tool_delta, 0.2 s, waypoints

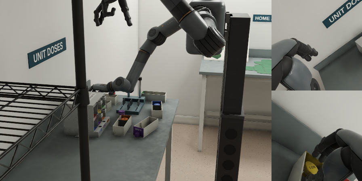R -257 719 2006, -47 86 20, -79 -51 34, 36, tips 16 20 124, 26 73 124, 6 73 124, -13 40 67. L -81 183 1368, 0 100 0, 98 0 -21, 96, tips 17 13 122, 29 -106 123, 6 -107 125, -13 -40 67. Base. Camera 771, 0 31 95, 100 0 0

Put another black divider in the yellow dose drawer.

R500501494500500500490t500506500i499492500m500495500r500500499 L500500500t500500500r500500500 B500500500
